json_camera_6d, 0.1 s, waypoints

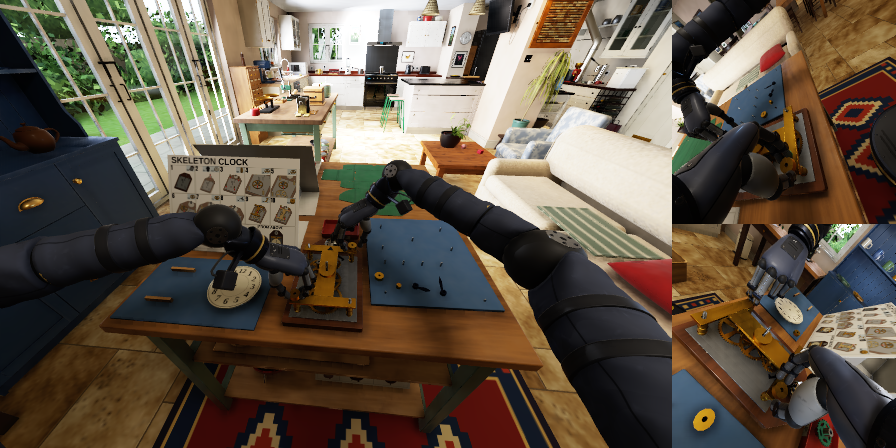R 46 57 630, 0 80 59, -99 9 -12, 29, tips 15 25 124, 24 69 125, 6 69 125, -10 41 65, -21 39 59. L -94 154 501, 0 80 60, -97 13 -18, 16, tips 15 -32 124, 23 -63 125, 6 -63 125, -10 -43 56, -22 -42 51. Base. Camera 510, 0 -80 -60
{"right": {"position": [0.046, 0.057, 0.630], "rotation": [0.145, 0.589, -0.795, -0.989, 0.086, -0.117], "gripper": 0.029, "thumb": [0.015, 0.025, 0.124], "index": [0.024, 0.069, 0.125], "middle": [0.006, 0.069, 0.125], "ring": [-0.010, 0.041, 0.065], "little": [-0.021, 0.039, 0.059]}, "left": {"position": [-0.094, 0.154, 0.501], "rotation": [0.223, 0.583, -0.781, -0.975, 0.131, -0.181], "gripper": 0.016, "thumb": [0.015, -0.032, 0.124], "index": [0.023, -0.063, 0.125], "middle": [0.006, -0.063, 0.125], "ring": [-0.010, -0.043, 0.056], "little": [-0.022, -0.042, 0.051]}, "base": [0.000, 0.000, 0.000]}

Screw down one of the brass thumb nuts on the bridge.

{"right": {"position": [0.046, 0.058, 0.630], "rotation": [0.248, 0.583, -0.774, -0.969, 0.150, -0.198], "gripper": 0.029, "thumb": [0.014, 0.025, 0.124], "index": [0.024, 0.070, 0.125], "middle": [0.006, 0.069, 0.125], "ring": [-0.010, 0.040, 0.066], "little": [-0.021, 0.039, 0.060]}, "left": {"position": [-0.092, 0.155, 0.500], "rotation": [0.003, 0.599, -0.801, -1.000, -0.002, -0.006], "gripper": 0.002, "thumb": [0.017, -0.048, 0.119], "index": [0.022, -0.054, 0.123], "middle": [0.006, -0.057, 0.123], "ring": [-0.010, -0.043, 0.056], "little": [-0.021, -0.041, 0.051]}, "base": [0.000, 0.000, 0.000]}
